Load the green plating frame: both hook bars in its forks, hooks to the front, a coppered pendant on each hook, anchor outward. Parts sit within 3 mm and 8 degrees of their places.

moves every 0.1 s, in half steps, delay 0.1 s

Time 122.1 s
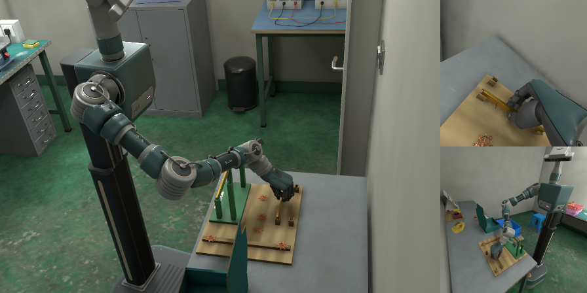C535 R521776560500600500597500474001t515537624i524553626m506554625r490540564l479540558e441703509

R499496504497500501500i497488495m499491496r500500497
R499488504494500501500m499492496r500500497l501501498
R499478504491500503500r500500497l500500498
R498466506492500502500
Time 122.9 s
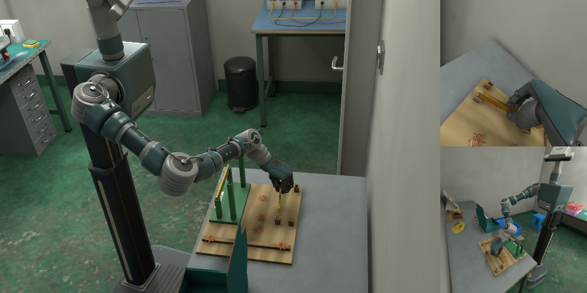C535 R520765560498600494597500475001t515537624i525552625m506554625r491541558l479540553e443699508

R453408509e494462467
R442408511e489464466
R438406513502500501500r500502499l500501499e492462470
R432406514e492462473
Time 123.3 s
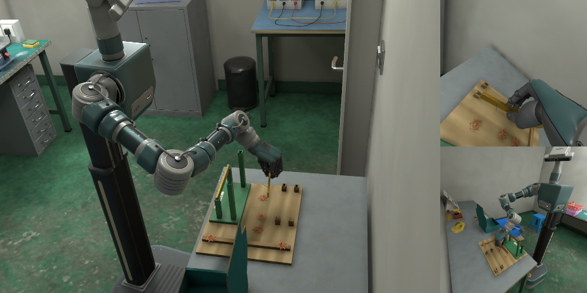C535 R510746561499600494597500475001t515537624i525552625m506554625r490541556l478541551e441691501

R428414516e491468474
R421428519500500500500e493476483
R415450524e494488488
R423476524t503520492i496488495e495498494
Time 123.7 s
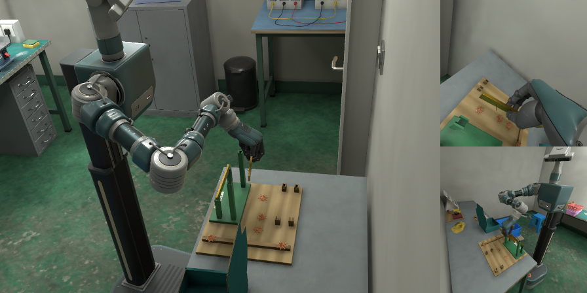C535 R495731564499600495597500475001t515537624i525552625m506554625r490543556l478542551e439685495

R438502520
R461518514
R480520508
R494512505
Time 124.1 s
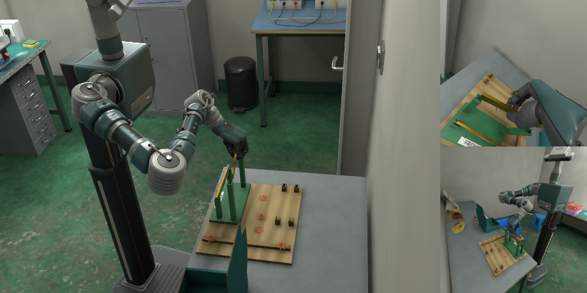C535 R484731567499600495597500475001t515537624i525552625m506554625r490543556l478542550e438686495

R498504503
hold
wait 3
Ri495487494
hold
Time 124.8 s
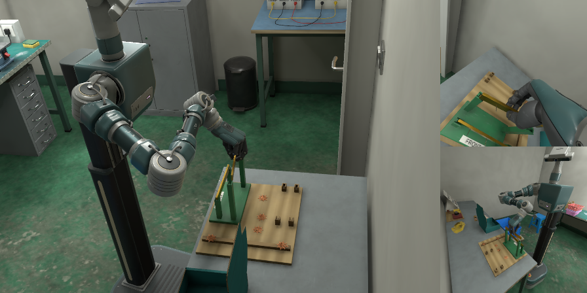C535 R484732567499600495597500475001t515537624i525552625m506554625r490543556l478542550e438687495

hold
R499498504501502498500
R499498504502506497500t504520492i498488495m500492496
R499500502505508496500
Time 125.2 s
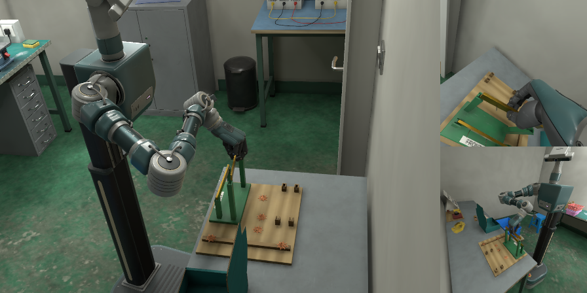C535 R484732567499600496597500474001t514537624i522552625m506554625r490543556l478542550e438687495

R499502502505510496500
R499504502506510495500
R498504503505510493500
R499504502503508495500i497487494
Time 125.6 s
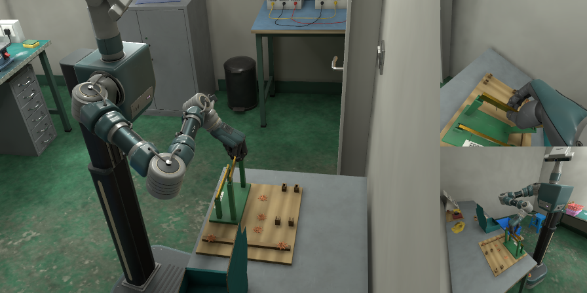C535 R484733567502600500595498467001t515537624i523552626m507554625r490543556l478542550e437689495

R498508503
R499510502
R497510501
R498508499
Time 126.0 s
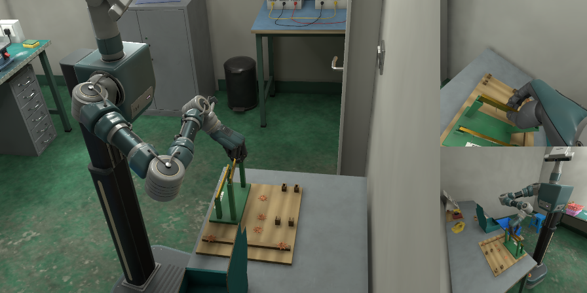C535 R484735567504600501594497465001t515537624i524551625m507554625r490543556l478542550e436691495

R497510501497502501500
R499510502496502499500
R499510504494500501500
R501514506493500503500
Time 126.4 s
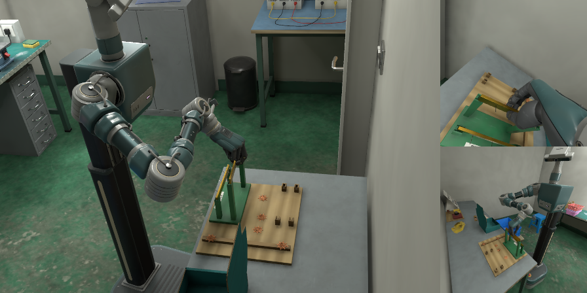C535 R484736566504600499593496464000t514537624i524551625m507554625r490543556l478542550e436692495

R499498502499500502500
hold
hold
Rt505520493i496488495m499493497
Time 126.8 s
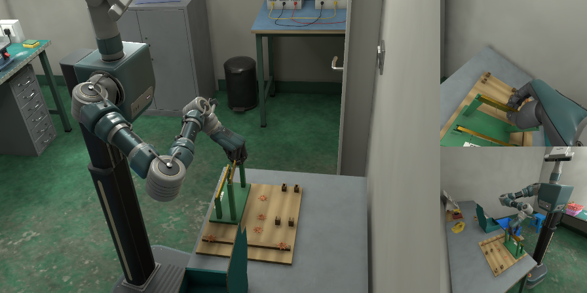C535 R484736566503600498593496464001t514537624i524551625m507554625r490543556l478542550e436692496

hold
Rt506521492
R499496502497500501500
R499490502
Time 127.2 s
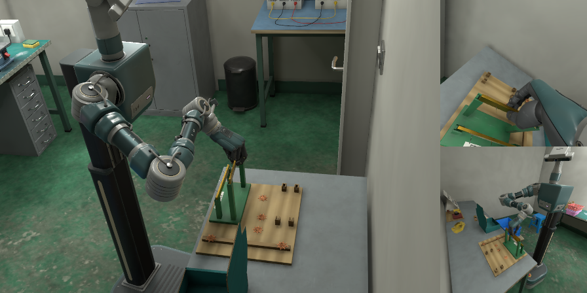C535 R484736566503600498593496464001t514537624i523551625m506554625r490543556l478542550e436692496

R499484504
R499482504
R498484503
R499490502
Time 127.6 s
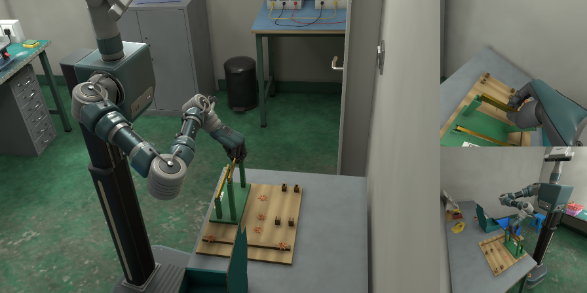C535 R484734566503600497593496464001t514537624i523552626m506554625r490543556l478542550e437691496

hold
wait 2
R499500504
R498500506503500495500
R499502509505502493500
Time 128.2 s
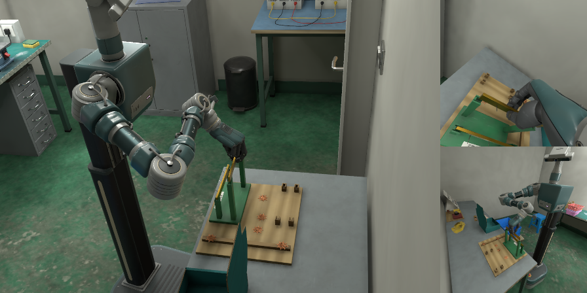C535 R484733566503600497593496464001t515537624i523552626m506554625r490543556l478542550e437691496

R498506506503502495500
R499510504
R497512501
R498510499
